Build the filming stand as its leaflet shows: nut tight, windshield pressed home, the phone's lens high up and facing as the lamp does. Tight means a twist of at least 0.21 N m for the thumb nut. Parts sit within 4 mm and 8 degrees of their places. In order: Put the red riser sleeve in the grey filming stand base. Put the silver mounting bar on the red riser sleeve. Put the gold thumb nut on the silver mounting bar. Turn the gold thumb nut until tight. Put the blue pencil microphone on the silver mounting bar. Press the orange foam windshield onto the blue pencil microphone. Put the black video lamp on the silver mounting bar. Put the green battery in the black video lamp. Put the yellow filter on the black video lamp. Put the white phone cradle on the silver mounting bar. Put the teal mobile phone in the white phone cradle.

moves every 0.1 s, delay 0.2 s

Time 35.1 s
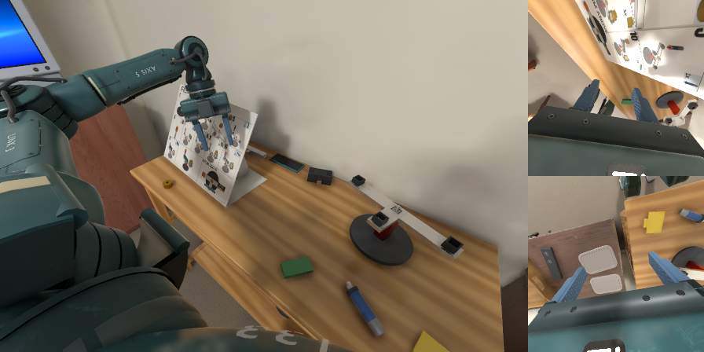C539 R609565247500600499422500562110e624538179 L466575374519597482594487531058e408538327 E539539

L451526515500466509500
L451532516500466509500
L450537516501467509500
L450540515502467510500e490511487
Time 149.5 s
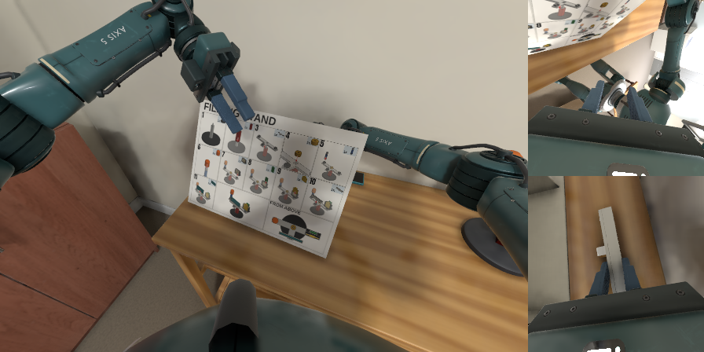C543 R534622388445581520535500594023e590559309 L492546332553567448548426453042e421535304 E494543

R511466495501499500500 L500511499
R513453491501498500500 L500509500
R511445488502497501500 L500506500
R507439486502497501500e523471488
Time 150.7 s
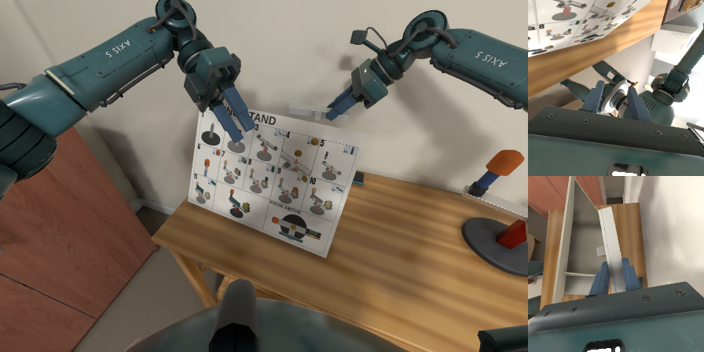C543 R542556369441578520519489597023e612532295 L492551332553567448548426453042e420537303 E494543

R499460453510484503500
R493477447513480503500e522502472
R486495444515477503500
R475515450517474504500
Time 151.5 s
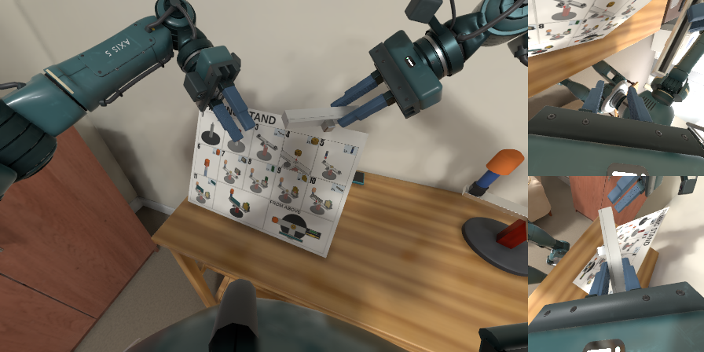C543 R531547333426566511470453583023e624535280 L492551332553567448548426453042e420537304 E494543

R445520501514479503500e473506536
R457512504510485502500
R471506504506491502500
R486502503503496501500
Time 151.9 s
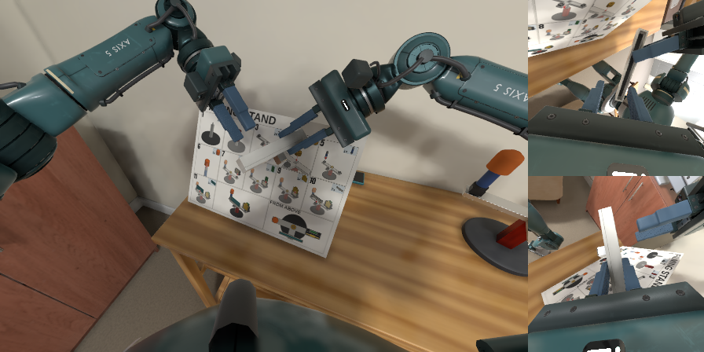C543 R508557330421562499449436557023e616539291 L493551332553567448548426453042e420537303 E494543

hold
hold
hold
hold
L503502498
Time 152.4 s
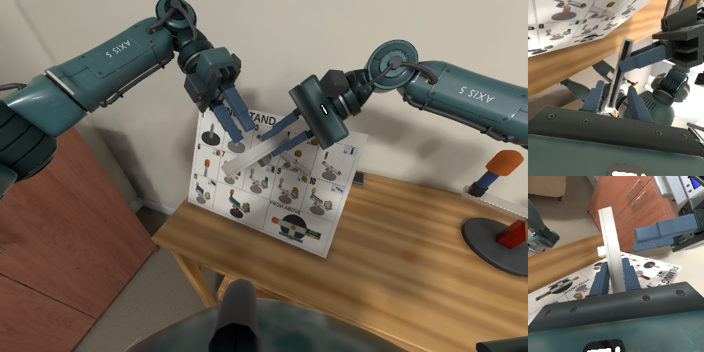C543 R503558331421561497447433552023e611540297 L493551332553567448548426453042e420537303 E494543

L506505496500500499500
L511510493
L514512491501500498490
L513513489
L510512490
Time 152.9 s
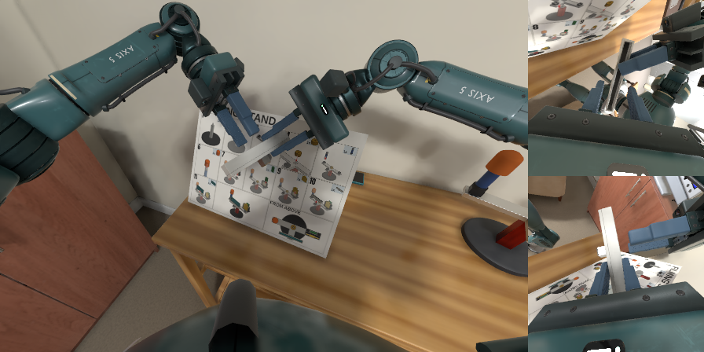C543 R503558331421561497447433552023e611540297 L496554330554566448547425453042e420540303 E494543

L507509494
L504505497
L502502498
R500500500
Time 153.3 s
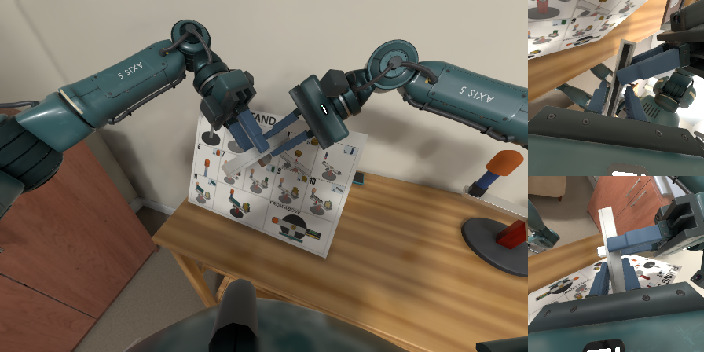C543 R503558331421561497447433552023e611540297 L500558327554566449546425452032e419542303 E494543

hold
L500499500500500500468
hold
hold
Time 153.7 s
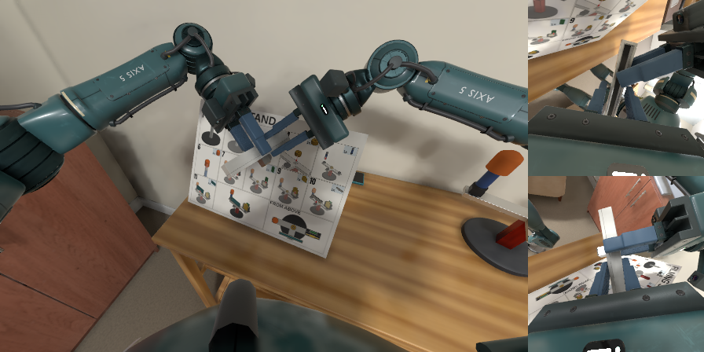C543 R503558331421561497447433552023e611540297 L500559326554566448546425452032e419543303 E494543

L500500500
hold
hold
hold
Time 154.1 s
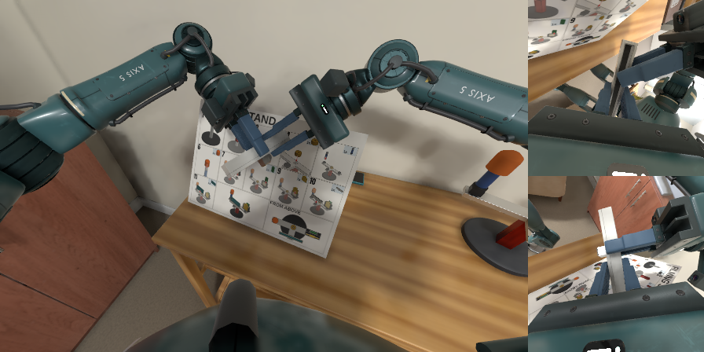C543 R503558331421561497447433552023e611540297 L500559326554566448546425452018e419543303 E494543

hold
R500501500500500500521
hold
hold
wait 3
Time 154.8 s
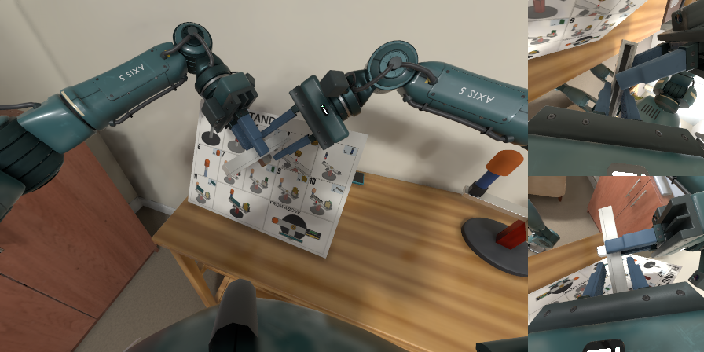C543 R503559331421561497447433552042e611541297 L500558326554566448546425452018e419543303 E494543

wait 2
R502498500
R507494501
R517489501500501500500
R528485502499503500500
R541486503496507498500 L498499501503503501500
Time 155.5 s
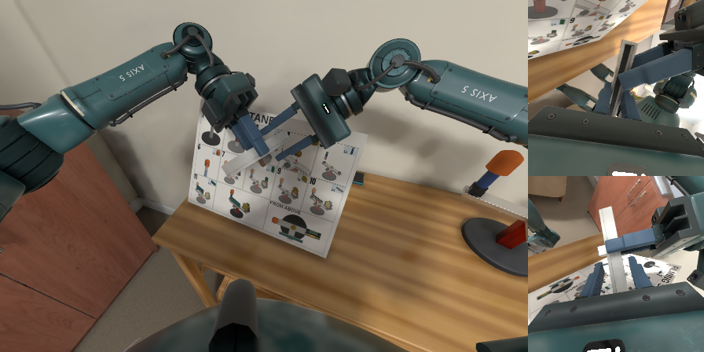C543 R504558331421561497446434552044e611540296 L500559326554566448546425452018e419543303 E494543

R552491505492513495500 L495499502507508503500
R560494506489519493540 L492498503513514505500
R564495507487522492540 L488498505519520507500
R565499509485525491540 L486496506523524508500e509472500
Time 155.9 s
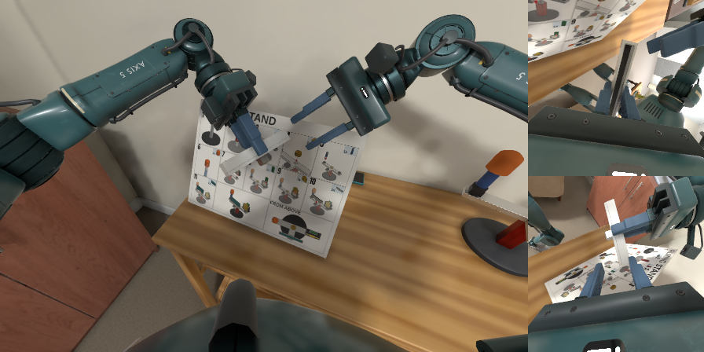C543 R524552333424565503452440564045e622538283 L499558327549571449544430444018e421539304 E494543

R564505513484526490533e513495475 L485496507523526508500e506466497
R560516519484527490500 L485495508523526508500e504463495
R553527525484527490500 L486495509523525508500e500469493
R544540528485525491500 L487495509523524508500e496472491
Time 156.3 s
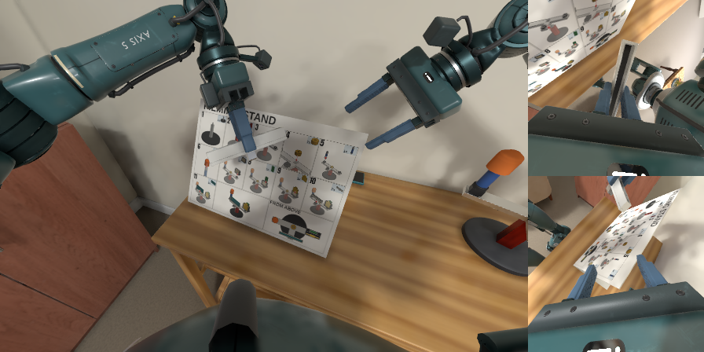C543 R551552337436575514474462589081e628536272 L493556329524590463525458413018e424526303 E494543

R535548531487522491500 L487495509523524508500e494473490
R527553532489519492500 L489494508519520507500e494479491
R520555533490517493500 L492496506513514505500
R515557533491515494500 L496498504507508502500
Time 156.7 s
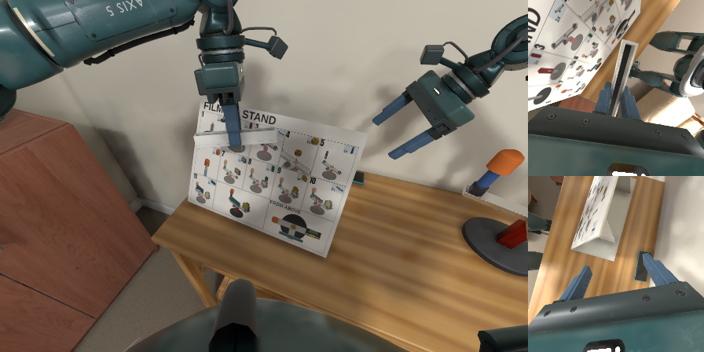C543 R568569349451586516504483599091e627538275 L487554333504600491494491401018e422515300 E494543

R511558533492514494500
R509558531494512495500
R507556530495511496500 L500500500500500500500
R505547525496509496500
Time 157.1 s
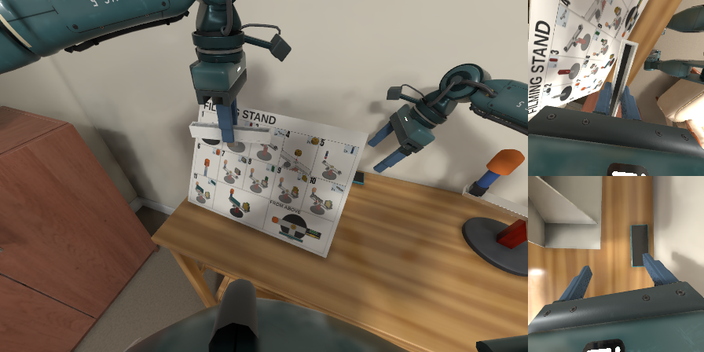C543 R574589361461591514522495597091e622542283 L486553334500600500484500401018e421514299 E494543

R502533518497506497500
R500519510499503498500
hold
hold
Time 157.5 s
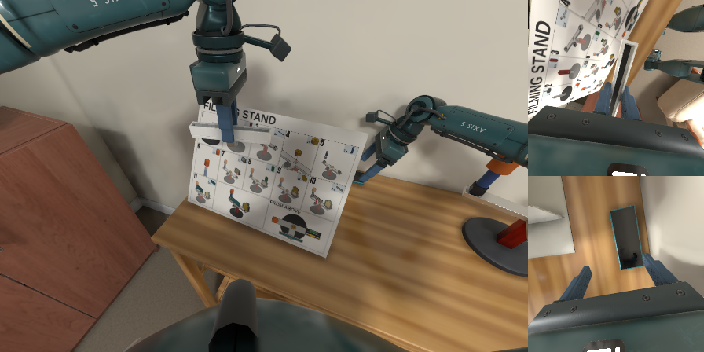C543 R577609372467594512535500594091e614548293 L486553334500600500484500401018e421514299 E494543

R499500500500500500500
hold
hold
R500503504
R499507508
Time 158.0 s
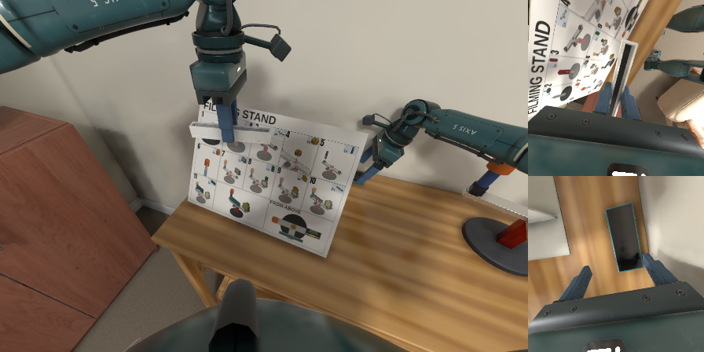C543 R576610372468594512535500594091e613548294 L486553334500600500484500401018e421514299 E494543

R496514510
R494520509e489505509
R493523507
R493520505
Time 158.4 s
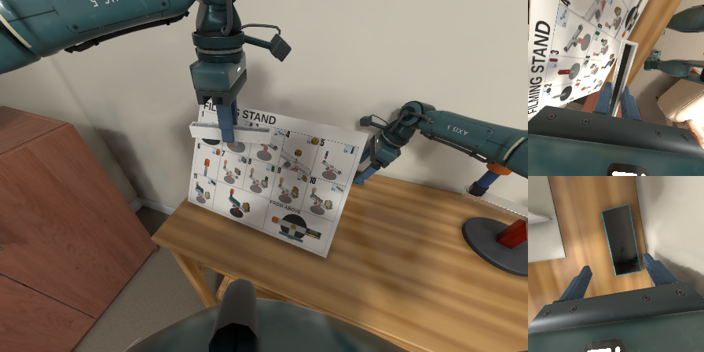C543 R576613375467594512535500594091e611550296 L486553334500600500484500401018e421514299 E494543

R495514502
R498508501
hold
R499501500
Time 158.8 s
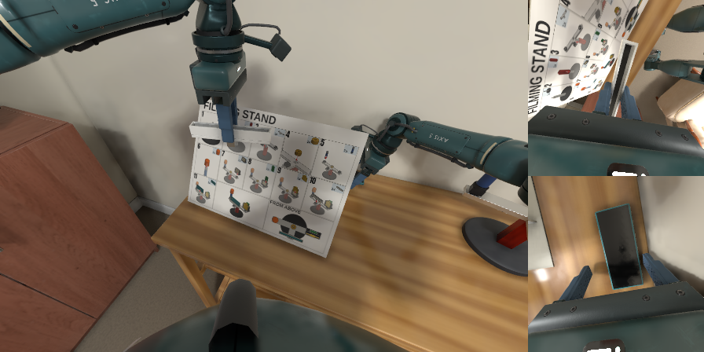C543 R573622377468594512535500594091e607553299 L486553334500600500484500401018e421514299 E494543

R500500500500500500460
R500500500500500500460
R500500500500500500460
R500500500500500500460
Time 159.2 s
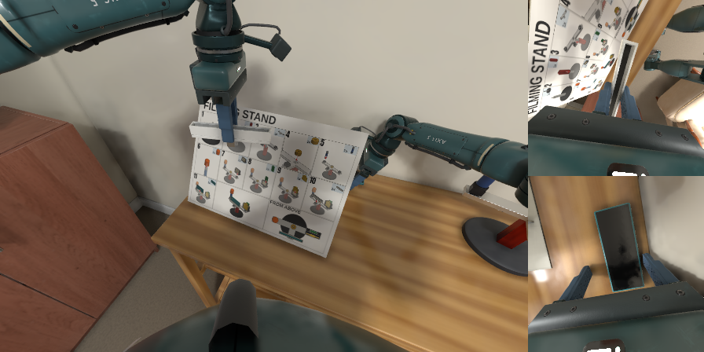C543 R573622377468594512535500594087e607553299 L486553334500600500484500401018e421514299 E494543

R500500500500500500460
R500500500500500500460
R500500500500500500490
R500500500500500500490
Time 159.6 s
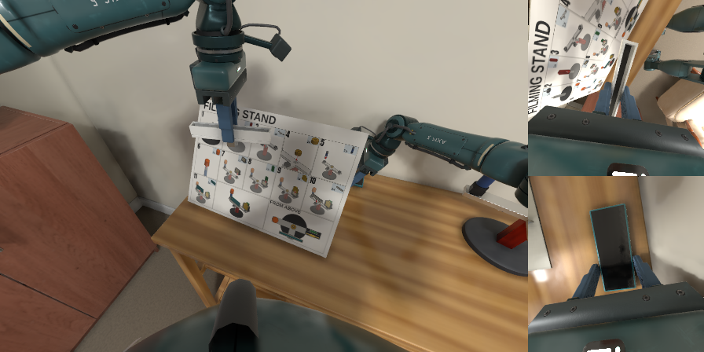C543 R573622377468594512535500594058e607553299 L486553334500600500484500401018e421514299 E494543

R500500500500500500490
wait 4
R500496499
R501489498
R504477495
R508465489500499502500
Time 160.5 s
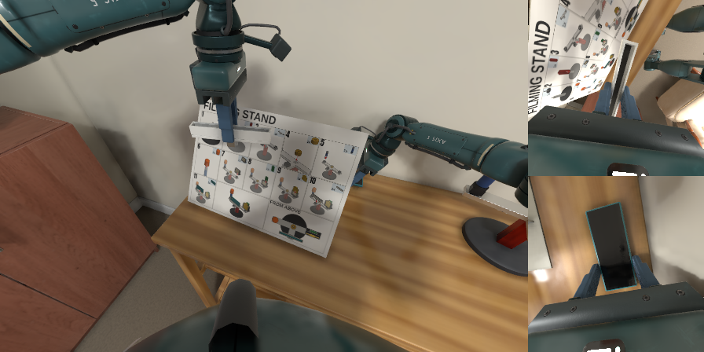C543 R573622377468594512535500594057e607552299 L486553334500600500484500401018e421514299 E494543

R512455480501498505500
R516451472501496508500
R519449466501494511500
R519448463500492514500
